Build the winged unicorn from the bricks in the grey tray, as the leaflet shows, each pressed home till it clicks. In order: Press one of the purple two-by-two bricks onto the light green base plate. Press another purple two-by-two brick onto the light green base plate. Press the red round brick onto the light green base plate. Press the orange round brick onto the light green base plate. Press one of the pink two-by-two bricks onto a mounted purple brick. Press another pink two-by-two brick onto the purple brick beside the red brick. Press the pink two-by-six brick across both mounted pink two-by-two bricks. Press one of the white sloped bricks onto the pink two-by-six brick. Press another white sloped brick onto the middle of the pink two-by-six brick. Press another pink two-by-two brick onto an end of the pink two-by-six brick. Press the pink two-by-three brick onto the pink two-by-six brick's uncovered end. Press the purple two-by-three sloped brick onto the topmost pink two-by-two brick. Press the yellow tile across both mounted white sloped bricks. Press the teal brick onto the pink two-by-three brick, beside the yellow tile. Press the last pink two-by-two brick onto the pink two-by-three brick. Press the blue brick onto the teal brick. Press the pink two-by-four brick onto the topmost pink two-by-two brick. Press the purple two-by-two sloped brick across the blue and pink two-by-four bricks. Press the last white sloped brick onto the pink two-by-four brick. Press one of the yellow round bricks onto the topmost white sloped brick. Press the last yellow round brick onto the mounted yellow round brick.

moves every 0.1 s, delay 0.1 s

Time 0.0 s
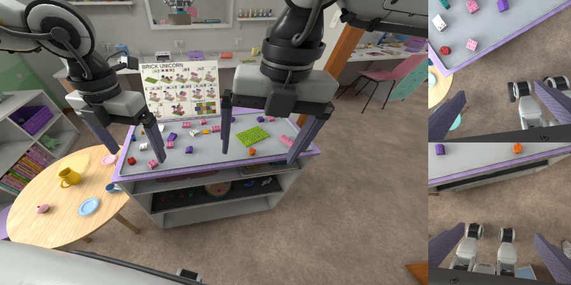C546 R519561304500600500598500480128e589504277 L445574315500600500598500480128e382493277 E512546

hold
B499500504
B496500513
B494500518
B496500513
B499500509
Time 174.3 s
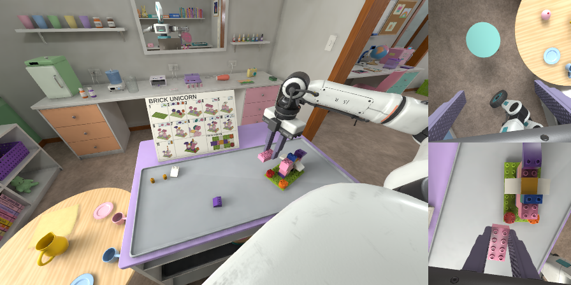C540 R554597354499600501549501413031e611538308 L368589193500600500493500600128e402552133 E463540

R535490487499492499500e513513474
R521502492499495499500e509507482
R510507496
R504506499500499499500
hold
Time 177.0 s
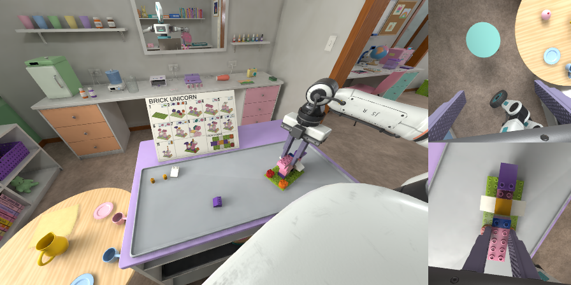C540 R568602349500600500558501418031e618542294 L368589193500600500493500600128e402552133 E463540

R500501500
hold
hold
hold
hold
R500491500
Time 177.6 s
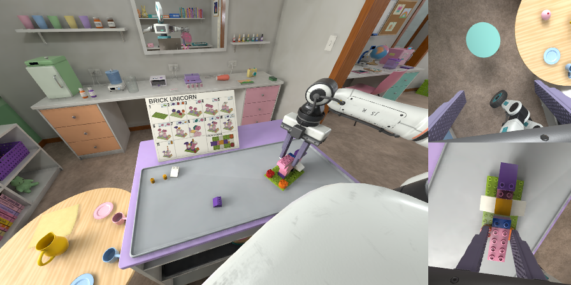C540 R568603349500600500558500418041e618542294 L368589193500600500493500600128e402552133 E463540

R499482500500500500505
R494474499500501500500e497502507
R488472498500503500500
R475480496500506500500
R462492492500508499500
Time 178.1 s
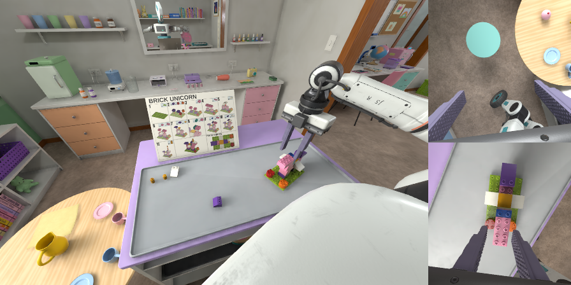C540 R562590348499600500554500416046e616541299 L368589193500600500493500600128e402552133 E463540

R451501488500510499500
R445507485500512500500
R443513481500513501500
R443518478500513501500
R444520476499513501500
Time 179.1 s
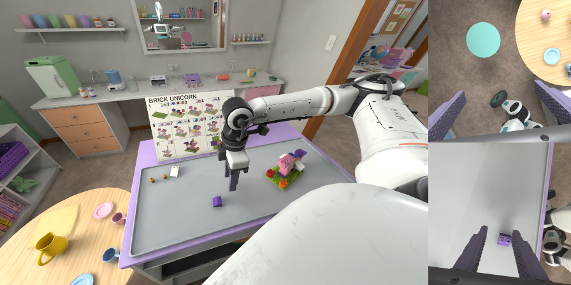C540 R506610324502600500513500401046e579533334 L368588193500600500493500600128e402552133 E463540

R480524486500505502500e476508509
R490516493500502502500
R496507498
hold
hold
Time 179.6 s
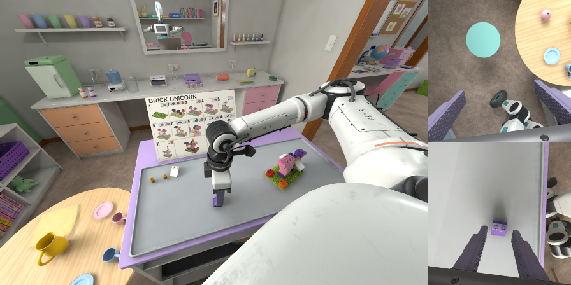C540 R500618320500600500508500400046e572536337 L368589193500600500493500600128e402552133 E463540

hold
hold
R500507501
R500514501
R500518500
R500518500
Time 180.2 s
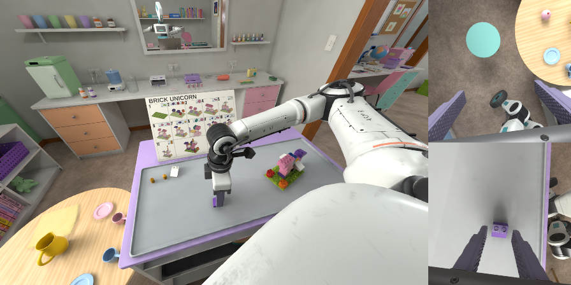C540 R500621320500600500508500400046e571537337 L368589193500600500493500600128e402552133 E463540

R501514500
R500509500
R500504500
hold
hold
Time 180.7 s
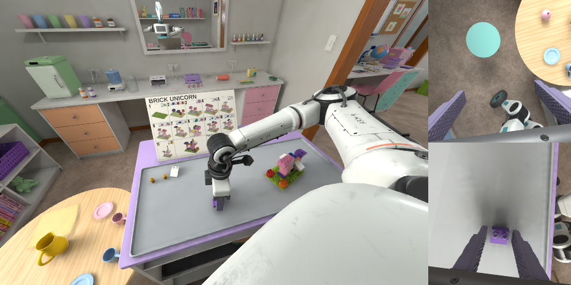C540 R500627320500600500508500400046e570540338 L368589193500600500493500600128e402552133 E463540

R500500500500500500460
R500500500500500500460
R500500500500500500460
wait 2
R500500500500500500490
R500500500500500500490
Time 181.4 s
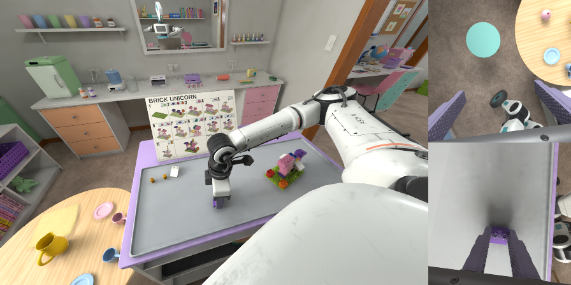C540 R500627320500600500508500400031e571540338 L368589193500600500493500600128e402552133 E463540

R500500500500500500490
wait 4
R501491501500502500500
R503481502500504500500
R508474506500509500500
R514471510500516499500
R520473514500523499500
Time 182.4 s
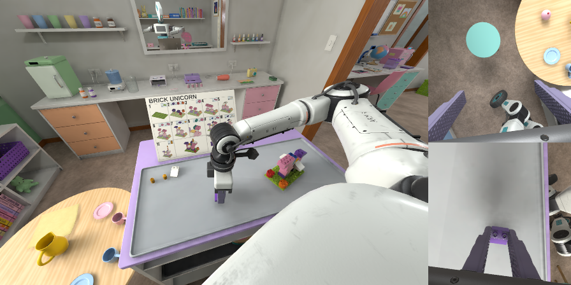C540 R504617323500600500494500400031e577536335 L368589193500600500493500600128e402552133 E463540

R525476517500529500500
R528479518500532500500
R529480518500533499500
R529481517500533499500
R529481516500533500500
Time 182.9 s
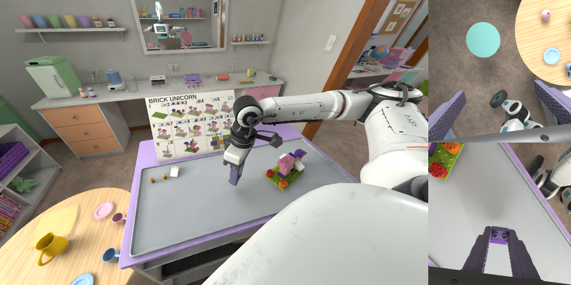C540 R518605332500600500439500421031e593535326 L368589193500600500493500600128e402552133 E463540

R530481516500533500500
R531482516500533499500
R530483515500532499500
R530483514500532499500
R531484513500533499500
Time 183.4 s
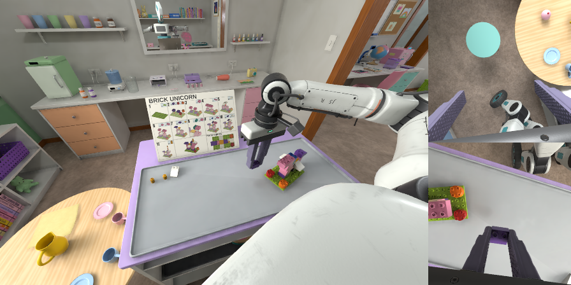C540 R533596340500600500406500466031e604535317 L368589193500600500493500600128e402552133 E463540

R532484512500533500500
R532485512500533500500
R532487511500533499500e511507485 Le500499500
R532494510500533499500e509509485
R533500510500532499500
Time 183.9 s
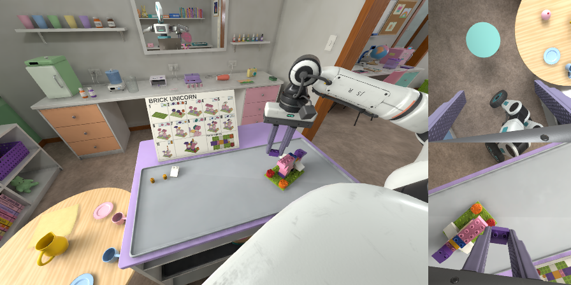C540 R551588346499600500404499528031e611538307 L368589193500600500493500600128e402552133 E463540

R533504509500532499500
R532505508500531500500
R528505506500527500500
R522506504500522499500
R514508503500514499500
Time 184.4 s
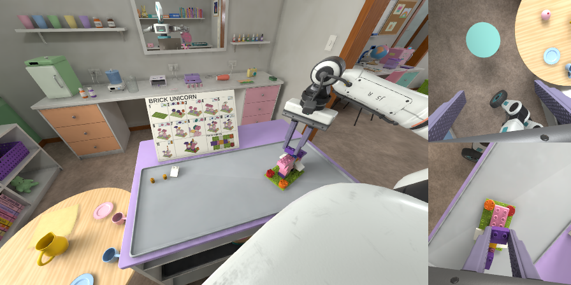C540 R567590350499600500434500575031e617541297 L368589193500600500493500600128e402552132 E463540

R507509502500506500500
R502506501501502500500
hold
hold
R500500500
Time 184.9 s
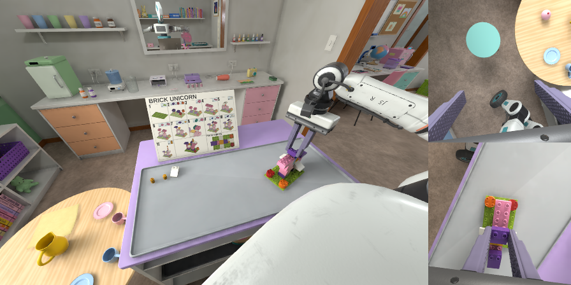C540 R570593351500600501442500581031e618541295 L368589193500600500493500600128e402552132 E463540

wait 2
R500502499
R500504499
R500505500500499500500
R500505500e498503502
R500505500
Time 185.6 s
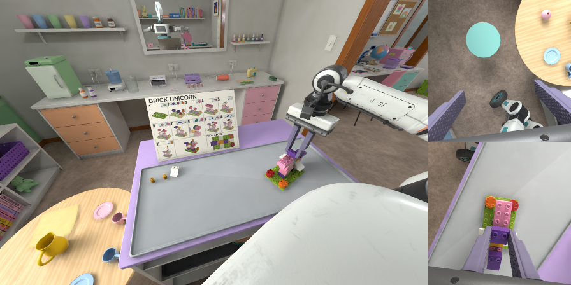C540 R570595351500600500441500581031e618542294 L368589193500600500493500600128e402552132 E463540

R500504500
R501505500
R501506500
R502508500
R502509500499500500500
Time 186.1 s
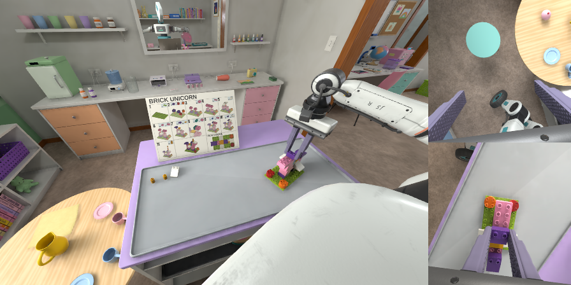C540 R570597351500600501441499581031e618542294 L368589193500600501493500600128e402552133 E463540

R502507500
hold
hold
R501504500
R500501500499500500510
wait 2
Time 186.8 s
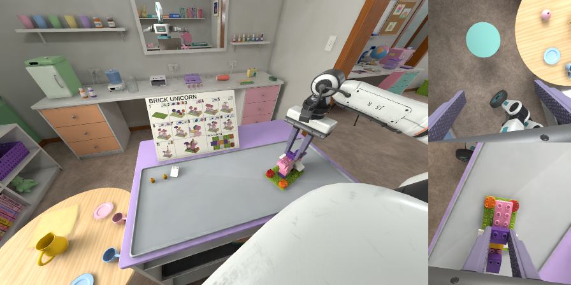C540 R570597351500600500441500581031e618542294 L368589193500600500493500600128e402552132 E463540

hold
R500500500
hold
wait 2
R500491500
R499482500500500500505
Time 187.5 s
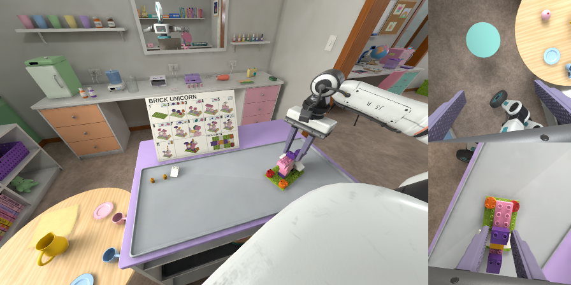C540 R570597351500600500441500581041e618542294 L368589193500600500493500600128e402552132 E463540

R494476500500499500500
R486475501500497500500
R472483501500494500500
R459494501500491499500
R448504502500489499500
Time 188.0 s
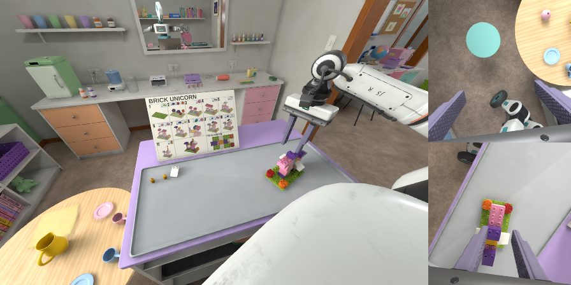C540 R563586351500600500437500578046e615540300 L368589193500600500493500600128e402552133 E463540

R441509502500487500500
R438511502500487501500
R438512502500487501500
R438513502500486501500e458489536
R437514502500486501500e454490534
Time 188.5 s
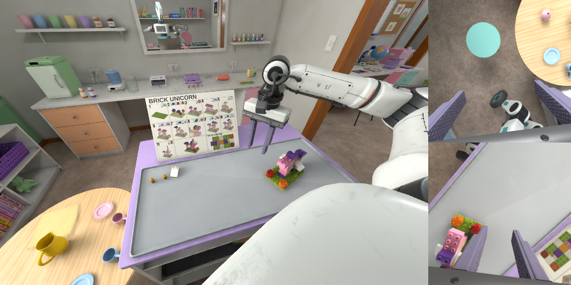C540 R532591352501600500421501561046e599534321 L368589193500600500493500600128e402552132 E463540

R437514502500487501500e452490530
R438515502500487501500e447496527
R438514503501486501500e447498522
R437516502501486501500
R438516502501486501500
